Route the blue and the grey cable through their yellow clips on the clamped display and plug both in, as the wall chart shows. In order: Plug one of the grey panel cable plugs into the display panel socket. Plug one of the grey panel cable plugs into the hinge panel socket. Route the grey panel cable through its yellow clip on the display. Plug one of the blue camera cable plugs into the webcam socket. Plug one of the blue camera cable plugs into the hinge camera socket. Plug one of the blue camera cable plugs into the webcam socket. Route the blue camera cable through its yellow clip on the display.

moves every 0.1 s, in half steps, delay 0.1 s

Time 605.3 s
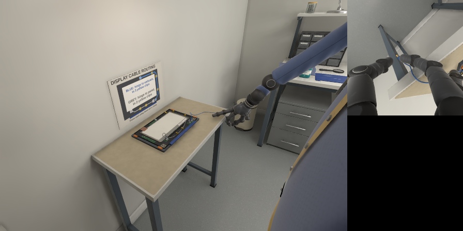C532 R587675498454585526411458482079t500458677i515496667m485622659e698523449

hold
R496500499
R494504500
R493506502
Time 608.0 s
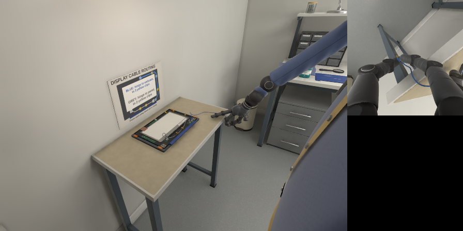C532 R585678499454585526411458482061t500476676i515497667m485622659e695524451

Rt500509496
Rt500508496i500497500
Ri500496498
hold
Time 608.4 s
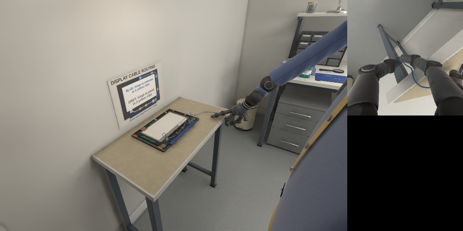C532 R585678499454585526411458482058t500479675i515497669m485622659e695524451

hold
Rt500490500i500498498
Rt500485500i500498497
Rt500482499i500498496
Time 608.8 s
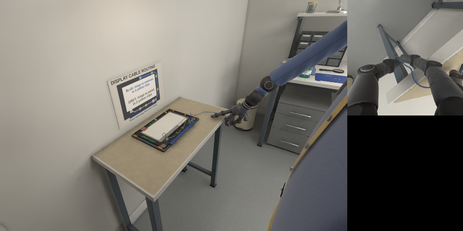C532 R585678499454585526411458482061t500475674i515496667m485622659e695524451

Rt500489500i500499498
Rt500501501i500501501
Rt500507502
Ri500501502
